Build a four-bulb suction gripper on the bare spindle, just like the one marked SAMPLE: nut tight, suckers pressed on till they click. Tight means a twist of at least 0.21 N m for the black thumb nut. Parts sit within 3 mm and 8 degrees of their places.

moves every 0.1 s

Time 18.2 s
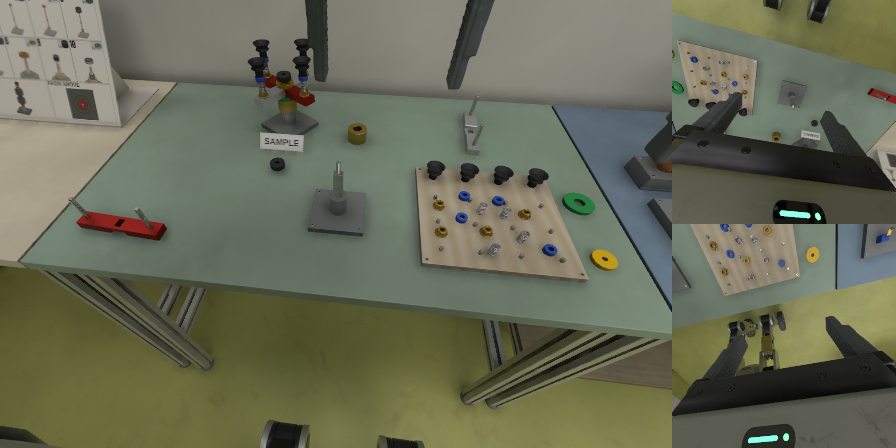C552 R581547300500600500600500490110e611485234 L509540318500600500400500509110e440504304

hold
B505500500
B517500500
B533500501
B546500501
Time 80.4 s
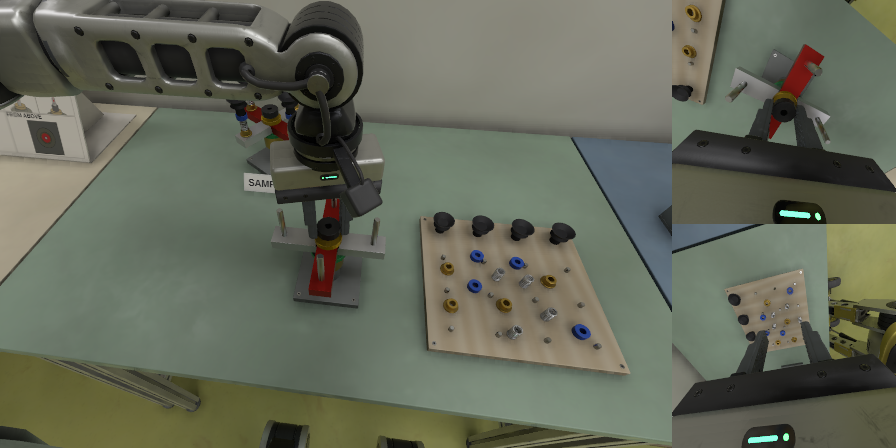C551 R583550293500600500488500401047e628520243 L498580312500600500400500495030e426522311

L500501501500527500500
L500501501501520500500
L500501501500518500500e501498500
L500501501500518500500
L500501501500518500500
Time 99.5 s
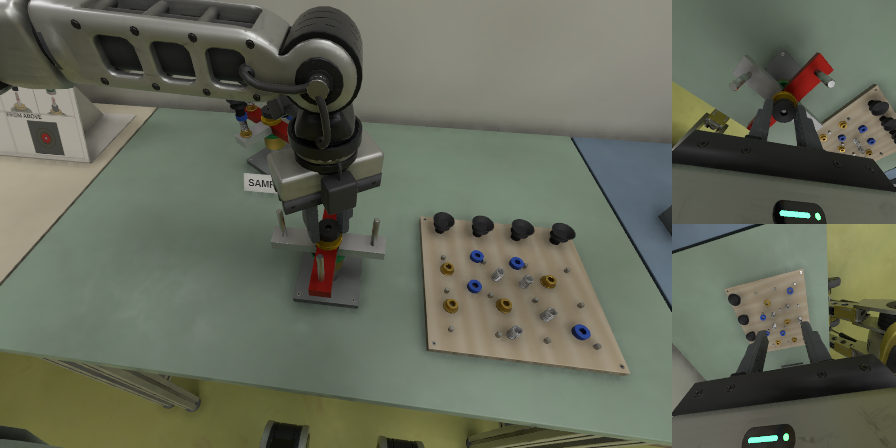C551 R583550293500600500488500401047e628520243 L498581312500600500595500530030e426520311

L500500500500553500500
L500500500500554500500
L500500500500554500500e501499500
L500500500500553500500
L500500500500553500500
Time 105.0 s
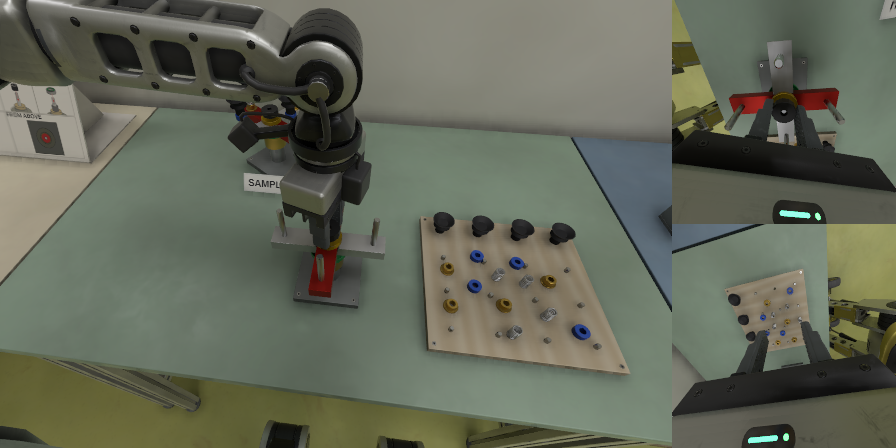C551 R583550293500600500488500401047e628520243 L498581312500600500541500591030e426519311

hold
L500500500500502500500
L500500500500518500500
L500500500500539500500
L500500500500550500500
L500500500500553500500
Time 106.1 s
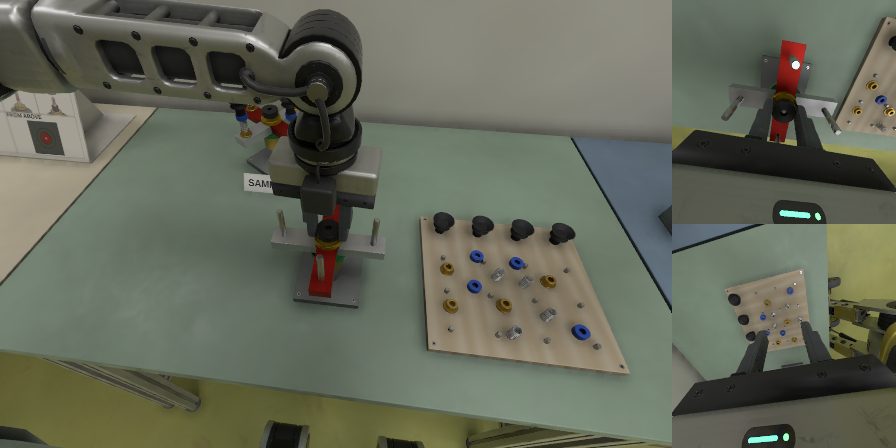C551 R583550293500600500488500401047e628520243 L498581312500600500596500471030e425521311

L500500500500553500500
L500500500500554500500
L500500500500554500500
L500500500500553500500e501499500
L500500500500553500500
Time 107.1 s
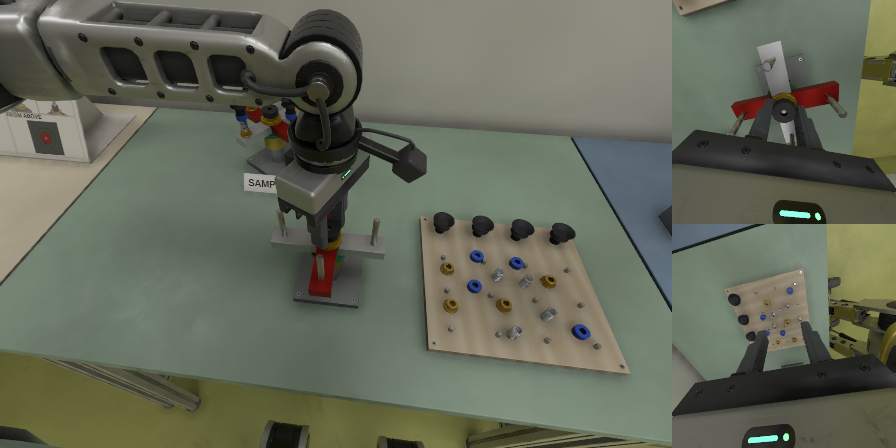C551 R583550293500600500488500401047e628520243 L498581312500600500446500416030e425523311

L500500500500554500500e500498500
L500500500500554500500
L500500500500553500500
L500500500500553500500
L500500500500552500500
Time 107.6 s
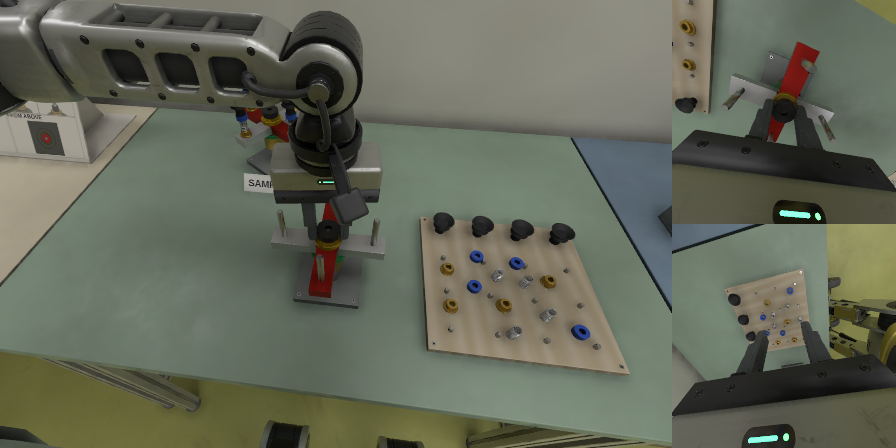C551 R583550293500600500488500401047e628520243 L498581312500600500400500498030e426524311

L500500500500536500500
L500500500500515500500
hold
hold
L500500500500500500515
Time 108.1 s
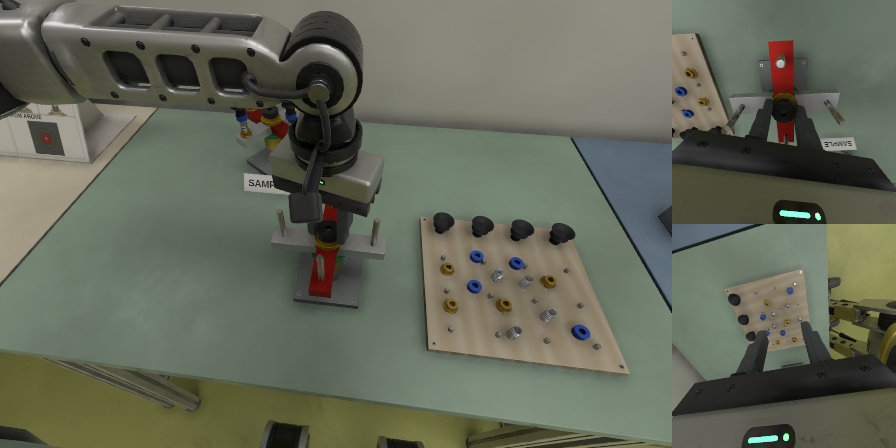C551 R583550293500600500488500401047e628520243 L498581312500600500408500539030e426524311

L500500500500500500511
hold
hold
L500500500500492500500
L500500500500472500500
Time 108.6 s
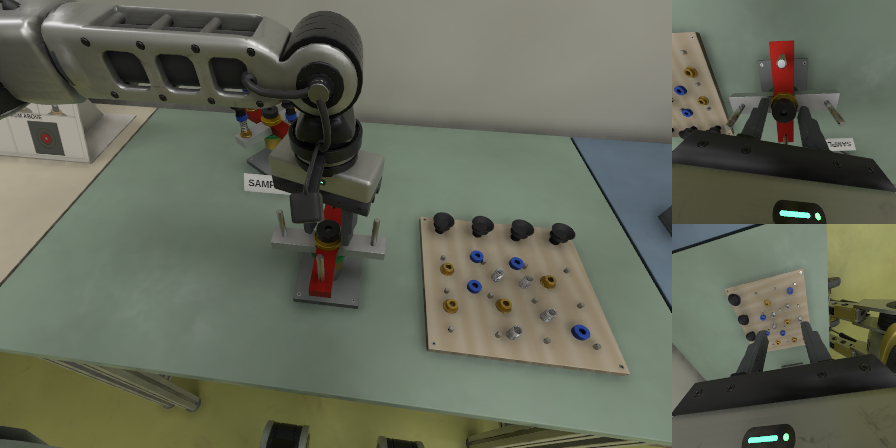C551 R583550293500600500488500401047e628520243 L498581312500600500406500535041e426524311

L500500500500455500500
L500500500500448500500e501497500
L500500500500446500500
L500500500500446500500
L500500500500447500500
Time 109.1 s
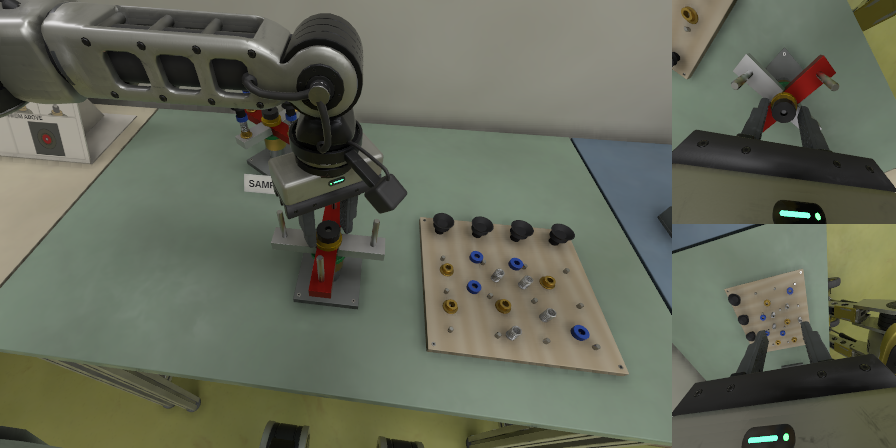C551 R583551293500600500488500401047e628520243 L498582312500600500415500448041e426524311

L500500500500447500500
L500500500500447500500e501497500
L500500500500447500500
L500500500501447500500
L500500500500447500500
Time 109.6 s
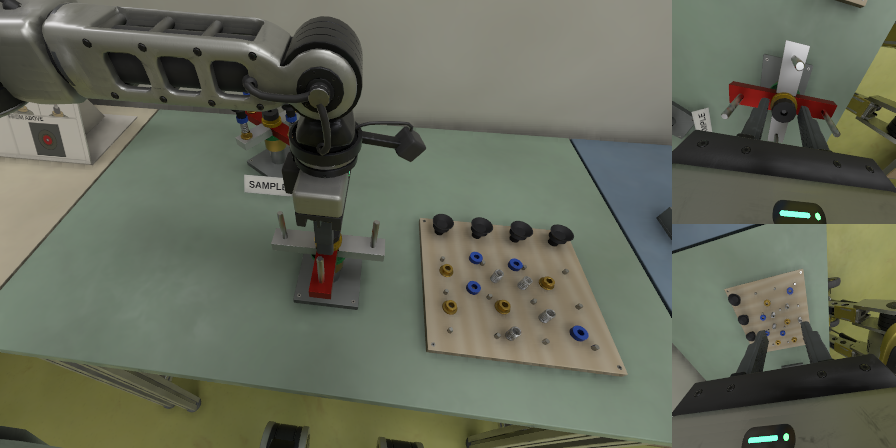C551 R583551293500600500488500401047e628520242 L498582312500600500495500400041e426524311

L500500500500447500500e499495499
L500500500500446500500
L500499500500447500500
L500499500500447500500
L500501500500447500500
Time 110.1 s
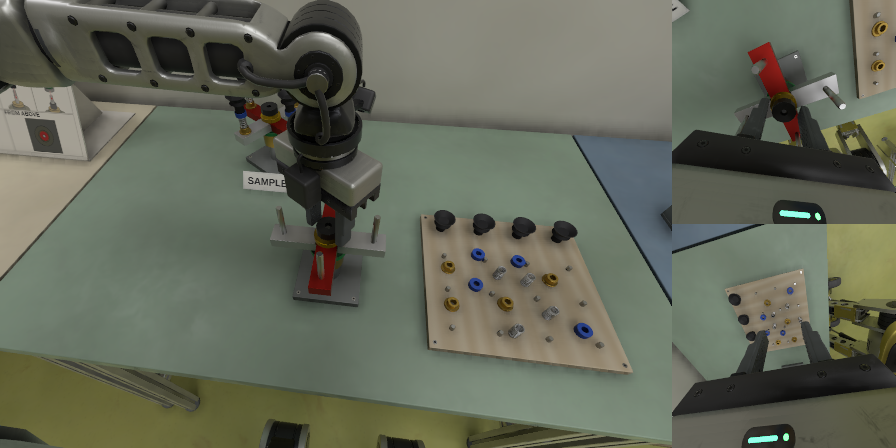C551 R584550293500600500487500401047e628521242 L499581312500600500573500432041e427521312

L500500500500447500500
L500500500500447500500
L500500500500447500500
L500500500500447500500
L500500500500446500500
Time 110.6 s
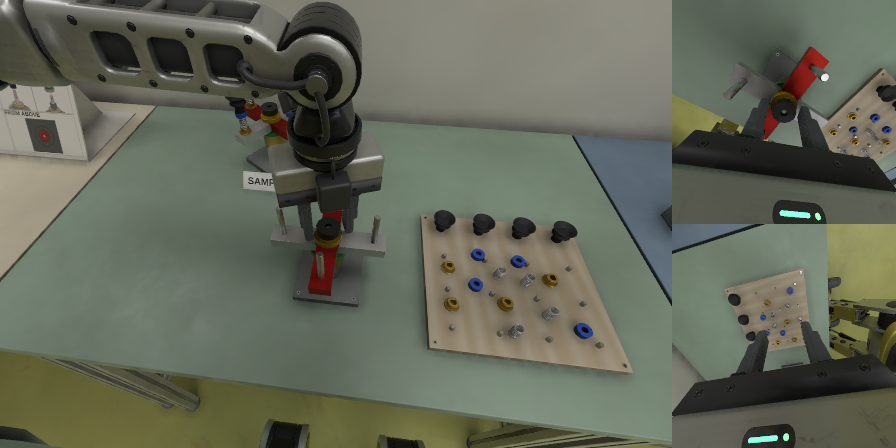C551 R584551293500600500487500401047e628521242 L499582312500600500597500523041e427521312

L500500500500446500500
L500500500500447500500
L500500500500455500500
L500500500500475500500
hold
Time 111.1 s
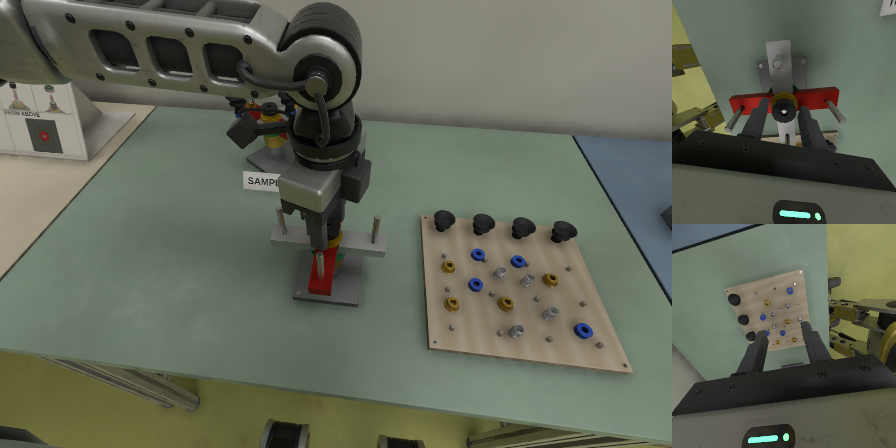C551 R584551293500600500487500401047e628521242 L499582312500600500542500591041e427520312

hold
L500500500500500500460
hold
hold
hold
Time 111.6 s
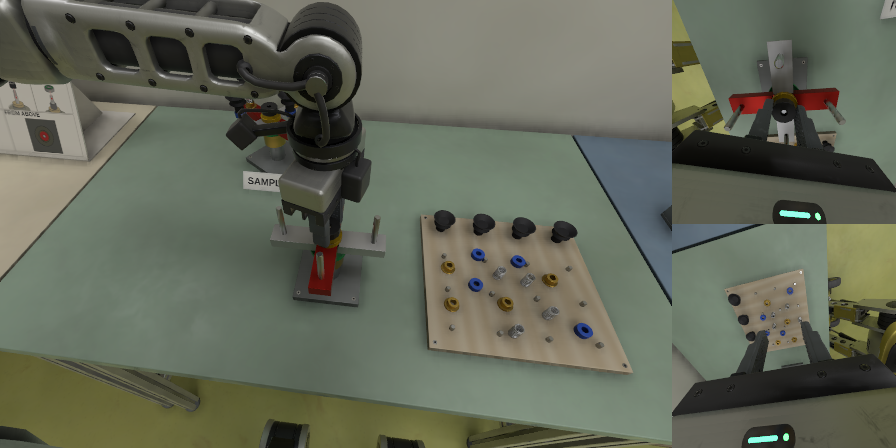C551 R584551293500600500487500401047e628521242 L499582312500600500541500591030e427520312

L500500500500509500500
L500500500500529500500e501497500
L500500500500546501500
L500500500500553501500
L500500500500554500500
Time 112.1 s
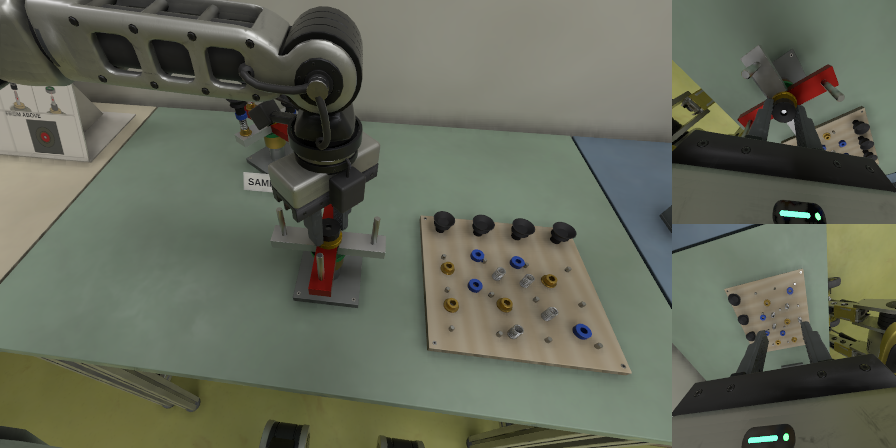C551 R583550293500600500488500401047e628520243 L498581312500600500584500555030e426519311

L500500500500554500500
L500500500500554500500
L500500500500554500500
L500500500500554501500
L500500500500554501500e502499501
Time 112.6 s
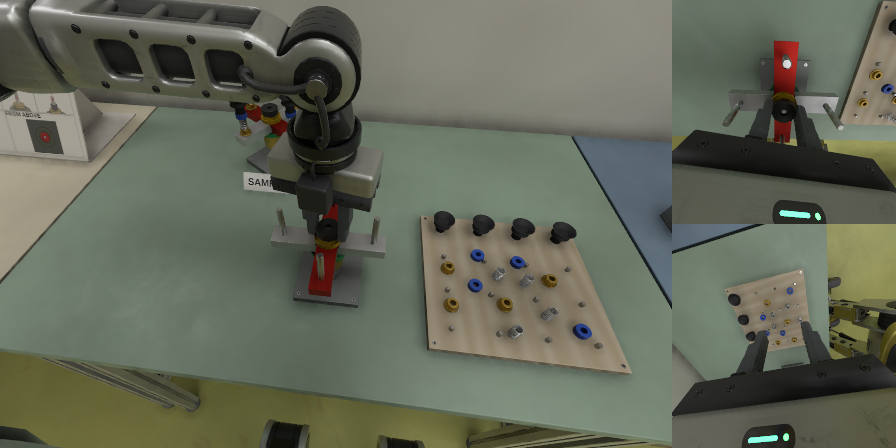C551 R583549293500600500488500401047e628520243 L498581312501600500595499469030e425521311

L500500500500551500500
L500500500500545500500
L500500500500540500500
L500500500500538500500
L500500500500537500500
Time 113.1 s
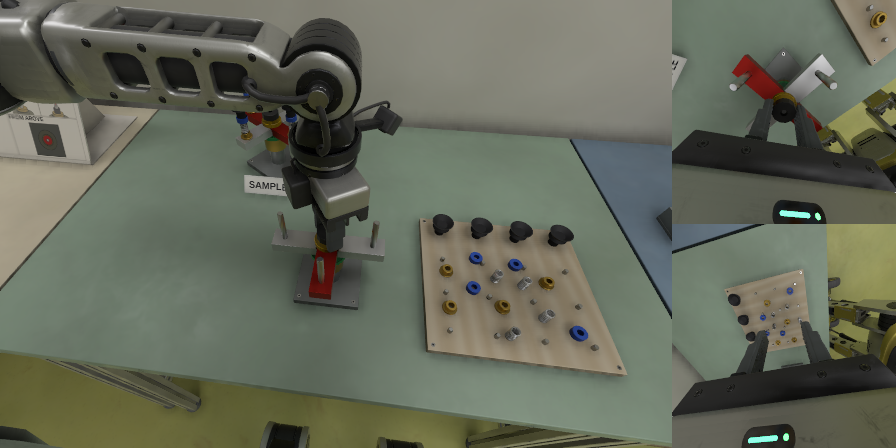C551 R583552293500600500488500401047e628520242 L498583312500600500535500406030e425523311

L500500500500537500500
L500500500500538500500
L500500500500538500500
L500500500500538500500
L500500500500538500500
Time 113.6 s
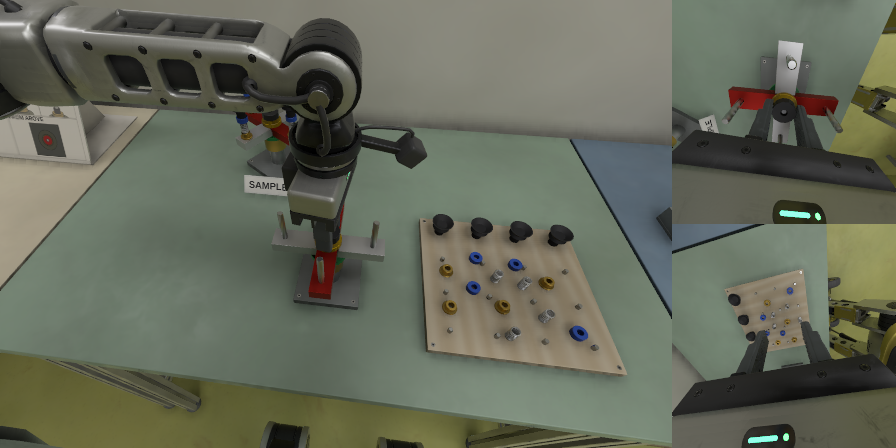C551 R583551293500600500488500401047e628520242 L498583312500600500469500405030e425524311

L500500500500538500500
L500500500500538500500
L500500500500538500500
L500500500500538500500
L500500500500538500500
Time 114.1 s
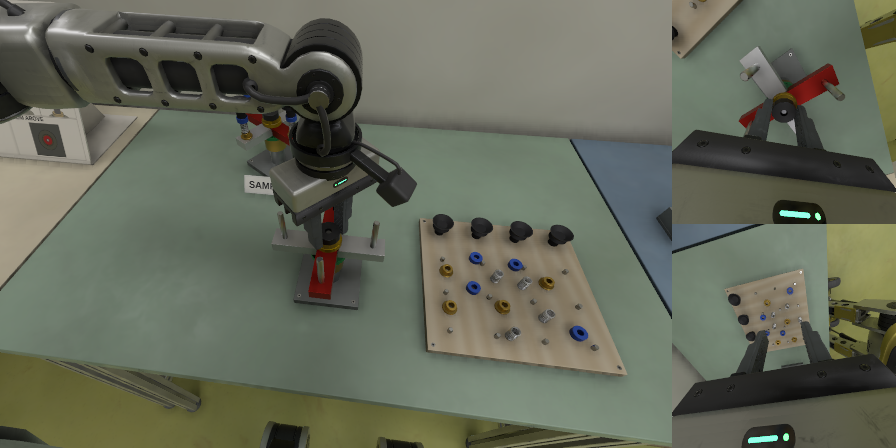C551 R583551293500600500488500401047e628520242 L498583312500600500420500440031e426525311

L500500500500538500500e500497499
L500500500500538500500
L500500500500538500500
L500500500500538500500
L500500500500539500500
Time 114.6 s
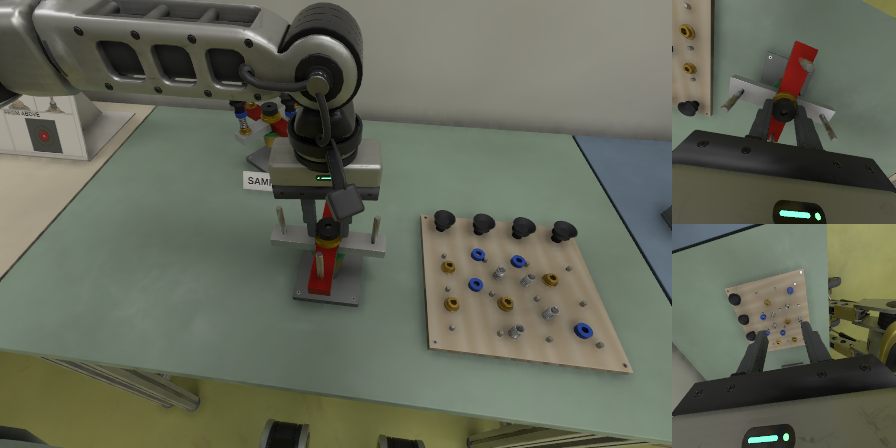C551 R584550293500600500487500401047e628521242 L499582312500600500400500503030e427524312

L500500499500534500500
L500500500500519500500
hold
hold
L500500500500500500504
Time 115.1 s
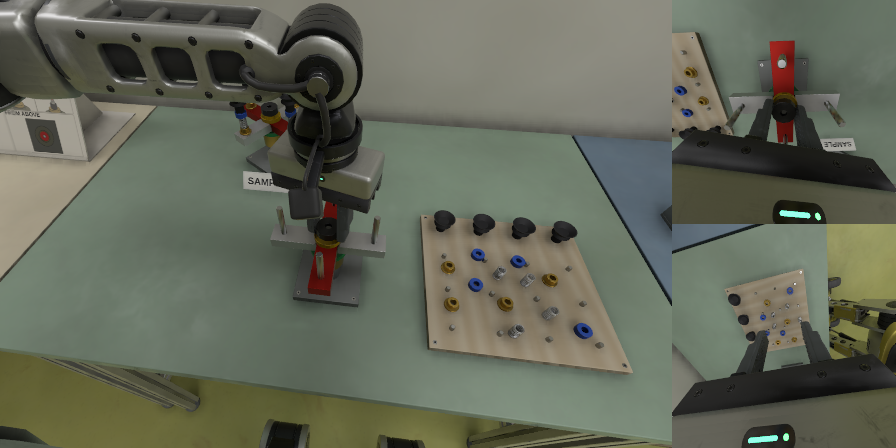C551 R584551293500600500487500401047e628521242 L499582312500600500408500539030e427525312

hold
hold
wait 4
L500500500500503500500
L500500500500509500500
L500500500500514500500
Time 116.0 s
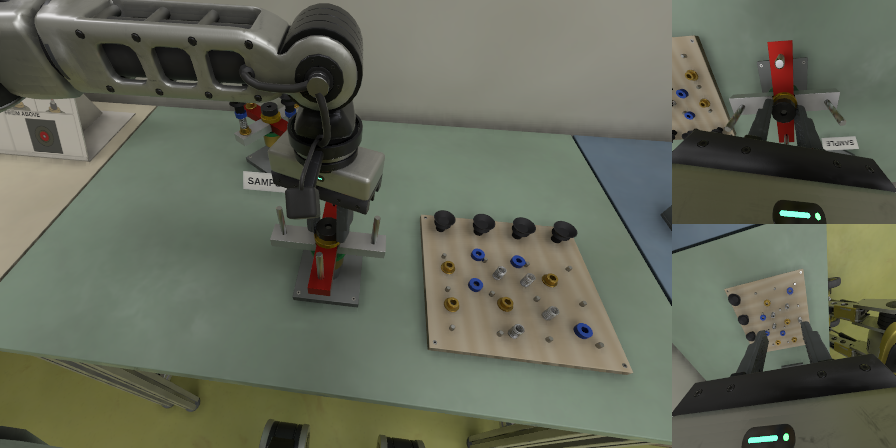C551 R584551293500600500487500401047e628521242 L499582312500600500409500542031e427525312

L500500500500516500500
L500500500500516500500
L500500500500513500500
L500500500500494500500
hold
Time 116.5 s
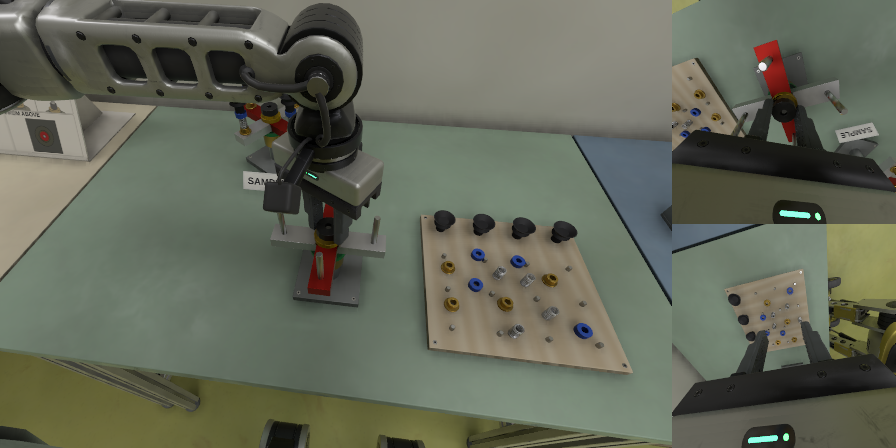C551 R584551293500600500487500401047e628521242 L499582312500600500421500561031e427525312

hold
hold
hold
L500500500500500500517
hold
hold
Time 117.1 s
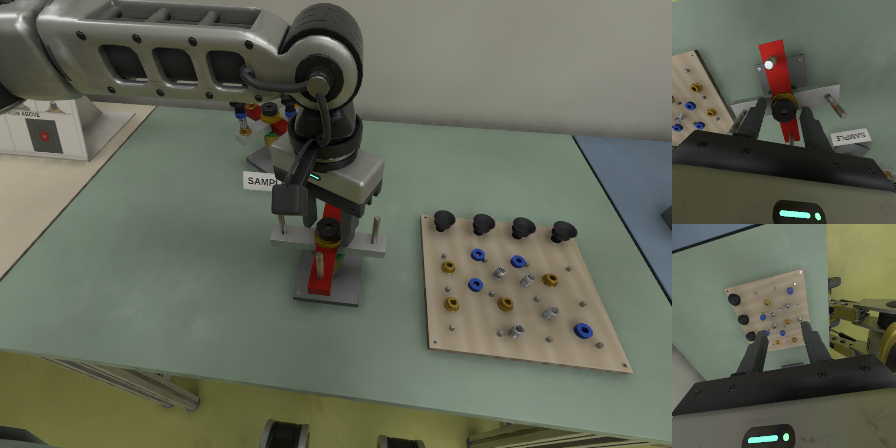C551 R584551293500600500487500401047e628521242 L499582312500600500416500554047e427525312

hold
hold
hold
L500500500500499500500
L500500500500498500500
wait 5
L500500500500500500494
hold
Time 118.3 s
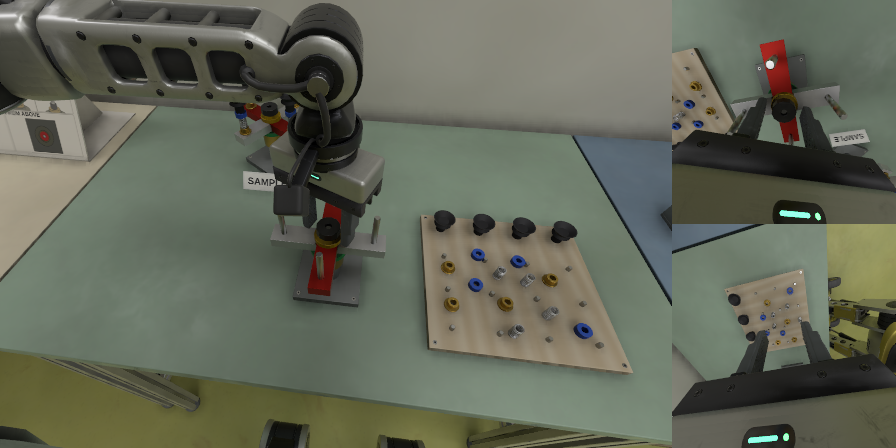C551 R584551293500600500487500401047e628521242 L499582312500600500415500553047e427525312

hold
L500500500500500500494
hold
L500500500500500500494
hold
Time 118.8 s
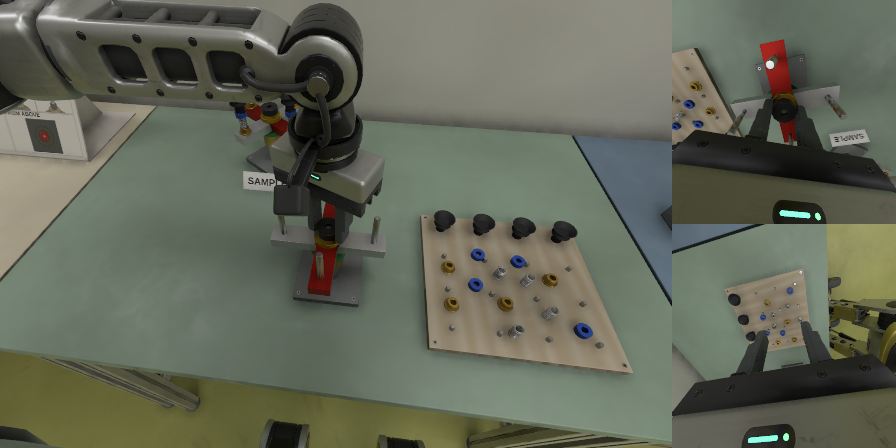C551 R584551293500600500487500401047e628521242 L499582312500600500415500553031e427525312

L500500500500500500494
hold
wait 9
L500500500500502500500
L500500500500506500500
L500500500500510500500
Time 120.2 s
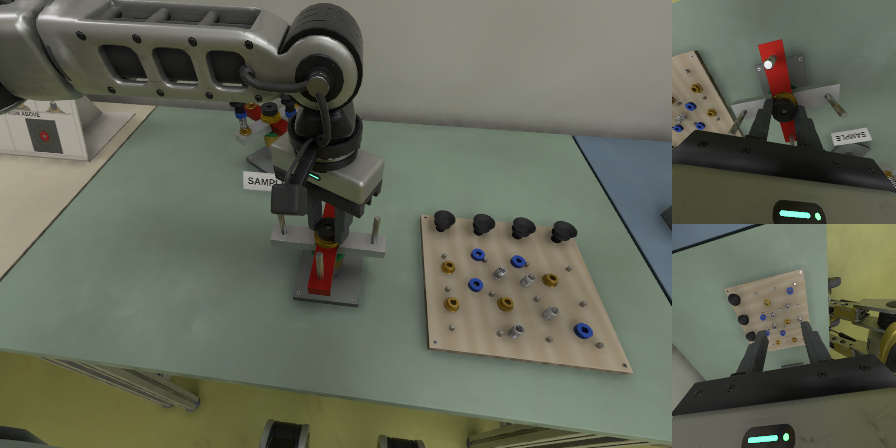C551 R584551293500600500487500401047e628521242 L499582312500600500416500555031e427525312

L500500499500510500500
L500500499500508500500
L500500500500506500500
L500500500500504500500
L500500500500504500500
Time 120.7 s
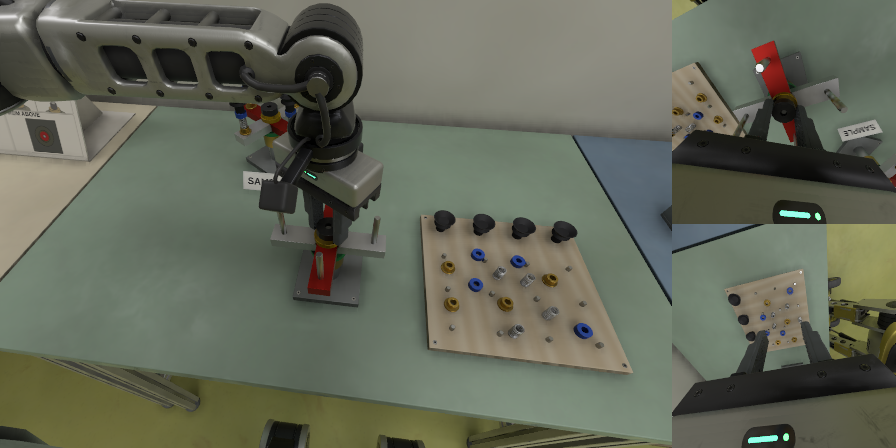C551 R584551293500600500487500401047e628521242 L499582312500600500424500565031e427525312

L500500500500504500500
L500500500500504500500
L500500500500504500500
L500500500500505500500
L500500500500506500500
